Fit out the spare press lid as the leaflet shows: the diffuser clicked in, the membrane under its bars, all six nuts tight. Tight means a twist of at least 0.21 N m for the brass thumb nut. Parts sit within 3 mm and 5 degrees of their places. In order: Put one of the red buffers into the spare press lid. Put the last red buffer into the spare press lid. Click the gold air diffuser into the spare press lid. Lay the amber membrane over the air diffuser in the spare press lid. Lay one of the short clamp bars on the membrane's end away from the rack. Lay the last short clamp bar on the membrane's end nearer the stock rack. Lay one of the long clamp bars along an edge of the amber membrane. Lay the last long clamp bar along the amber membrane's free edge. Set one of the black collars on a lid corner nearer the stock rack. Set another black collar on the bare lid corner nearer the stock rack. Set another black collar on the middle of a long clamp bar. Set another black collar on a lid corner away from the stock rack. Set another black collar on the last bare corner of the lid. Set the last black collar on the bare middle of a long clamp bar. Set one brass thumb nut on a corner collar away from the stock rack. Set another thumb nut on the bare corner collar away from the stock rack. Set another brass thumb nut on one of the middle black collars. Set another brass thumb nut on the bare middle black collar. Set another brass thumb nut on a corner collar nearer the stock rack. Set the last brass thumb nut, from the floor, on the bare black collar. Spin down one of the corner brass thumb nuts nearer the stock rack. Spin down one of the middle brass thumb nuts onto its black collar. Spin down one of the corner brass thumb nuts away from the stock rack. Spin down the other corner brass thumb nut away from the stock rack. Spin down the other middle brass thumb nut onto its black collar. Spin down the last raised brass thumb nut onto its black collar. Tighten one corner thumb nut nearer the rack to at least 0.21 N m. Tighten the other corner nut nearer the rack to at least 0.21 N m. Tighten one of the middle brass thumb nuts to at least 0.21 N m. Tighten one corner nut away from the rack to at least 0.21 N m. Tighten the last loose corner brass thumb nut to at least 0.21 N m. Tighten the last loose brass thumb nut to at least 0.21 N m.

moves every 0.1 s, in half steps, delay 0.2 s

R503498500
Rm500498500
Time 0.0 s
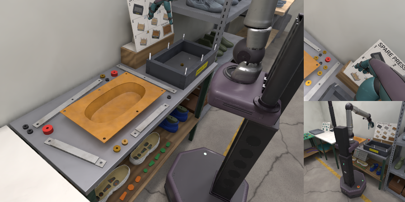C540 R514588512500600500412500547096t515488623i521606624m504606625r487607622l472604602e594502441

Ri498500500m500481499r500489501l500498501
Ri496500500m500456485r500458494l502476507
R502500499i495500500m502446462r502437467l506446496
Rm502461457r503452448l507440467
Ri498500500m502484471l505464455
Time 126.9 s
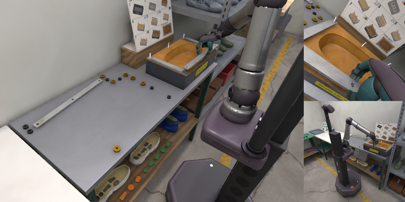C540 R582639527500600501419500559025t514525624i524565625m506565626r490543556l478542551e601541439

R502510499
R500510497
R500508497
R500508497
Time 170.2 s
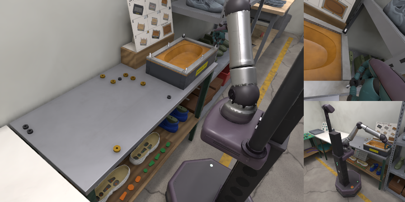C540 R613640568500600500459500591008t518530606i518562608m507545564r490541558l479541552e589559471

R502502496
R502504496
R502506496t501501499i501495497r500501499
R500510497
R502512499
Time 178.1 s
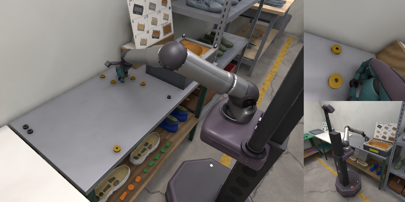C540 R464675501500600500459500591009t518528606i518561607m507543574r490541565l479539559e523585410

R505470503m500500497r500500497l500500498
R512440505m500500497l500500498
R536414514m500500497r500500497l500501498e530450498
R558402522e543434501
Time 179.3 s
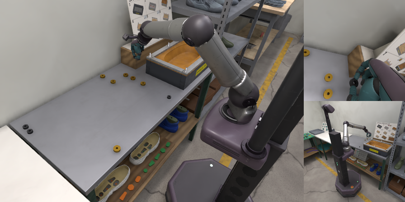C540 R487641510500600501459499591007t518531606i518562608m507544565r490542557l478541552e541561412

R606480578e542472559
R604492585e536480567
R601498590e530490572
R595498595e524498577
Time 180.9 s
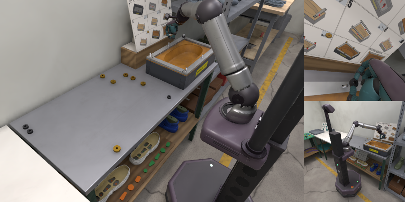C540 R535634563500600500459500591007t518531606i518562608m507544565r490542557l478541552e557560454

hold
R500500497
hold
R500498497
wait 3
R502512499504500502500
R503526500508500503500
R504534499
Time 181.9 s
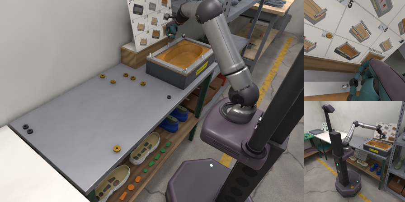C540 R535633563500600500459500591007t518531606i518562608m507544565r490542557l478541552e557560454

R504532499506500500500
R502522499t500501499i500495497
hold
hold
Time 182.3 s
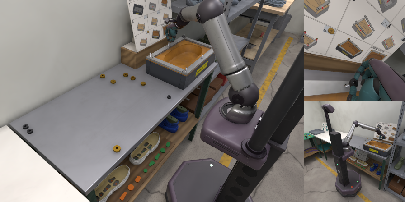C540 R535639563499600504459496591007t518531606i518562608m507544565r490542557l478541552e558560454

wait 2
R502500499
R502502499
R502506499
R502510499
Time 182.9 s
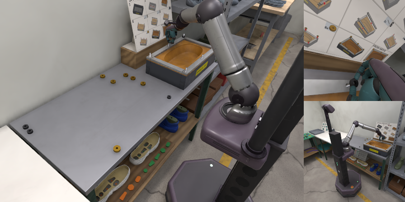C540 R535640563499600505459496591007t518530606i518562608m507544565r490542557l478541552e557560454

R502512499
R502512499
R502512499
R502512499
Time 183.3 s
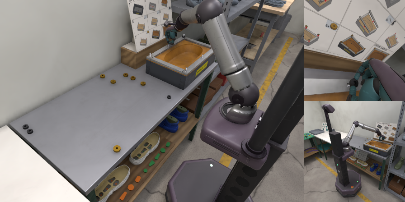C540 R535642563499600504459496591007t518530606i518562608m507544565r490542557l478541552e557560455

R502512499
R502512499
R502512499
R502512499
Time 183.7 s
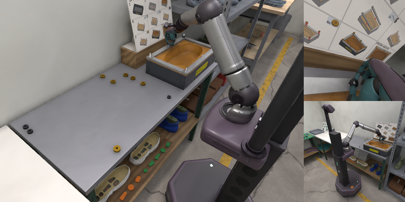C540 R535644563499600505459496591007t518530606i518562608m507544565r490542557l478541552e557561455

R502512499
R502510499
R502506499
hold
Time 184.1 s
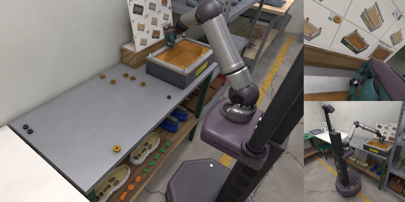C540 R535647563499600504459496591007t518530606i518562608m507544565r490542557l478541552e557561456

hold
Rt500501500i501497499
R502498499t500500501i500499500
Rt500498500i500502500
R500492497t500499500i500501500
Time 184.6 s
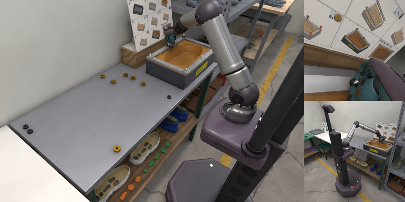C540 R535647563499600504459496591007t518530606i518562608m507544565r490542557l478541552e557561457

R495472491501498502500t500497500i500502500
R487448479501494502500t499495500i499504499
R470444449500486500500t499493500i499507500m500499504r500499504l500499503e505472454
R451456421499480498500t499496500m500500506l500499504e506464439
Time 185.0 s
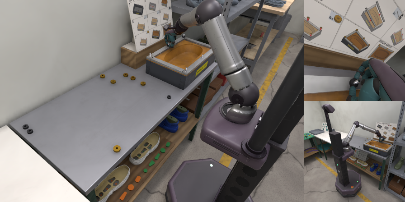C540 R535646563499600505459496591010t518529607i518564608m507544565r490542557l478541552e558561456

R437470399499474498500m500500506l500499502e511462433
R433476391498472501500m500500505r500500502l500500502e517462433
R432482390498472501500r500500502e521466438
R432486390497472500500m499500502r500500502e522470442
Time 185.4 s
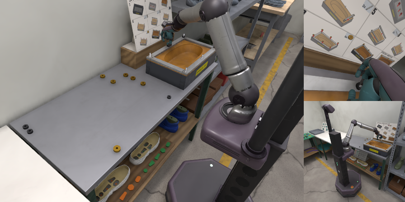C540 R527638551499600504449496586019t517523606i517570608m507544570r490541561l478540555e559555446

R432490390499470498500r500500502l501500502e521474448
R431494391499470498500m500500501r500500502
R428496394499470498500r500500502
R422498396497472500500l500500501
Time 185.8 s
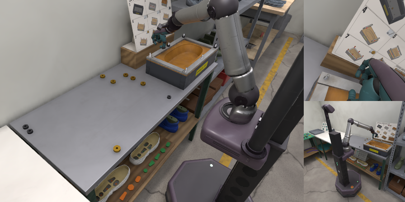C540 R515635532498600503435496576019t517523606i517571608m506544574r490541564l478540557e563549435

R416500401497472500500r500499501
R411504405497472500500
R406510412500470500500
R405518416500470500500e470512489
